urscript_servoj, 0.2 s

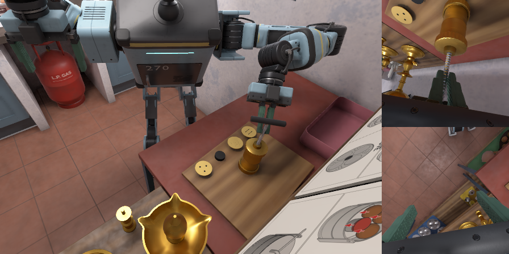R joints 18 136 43 105 138 -95 41, 411 -283 323, 0 0 -100, 0 100 0, 110. L joints 144 68 -96 132 66 -63 56, 532 241 187, 72 -21 -67, 28 96 -1, 9. Torso joints 309. Base. Camera 911 -22 628, -67 11 -74, 11 99 5
servoj([0.3186, 2.3778, 0.7558, 1.8247, 2.4108, -1.6549, 0.7148]) # right
rq_move(0) # right
servoj([2.5137, 1.1827, -1.6757, 2.3039, 1.1577, -1.1066, 0.9789]) # left
rq_move(234) # left
set_torso([0.309])
set_base([0.000, 0.000, 0.0000])

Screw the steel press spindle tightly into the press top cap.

servoj([0.3176, 2.3784, 0.7556, 1.8247, 2.4106, -1.6540, 0.7148]) # right
servoj([2.5086, 1.1873, -1.6752, 2.3108, 1.1410, -1.1017, 0.9851]) # left
rq_move(195) # left
set_base([0.000, 0.000, 0.0001])
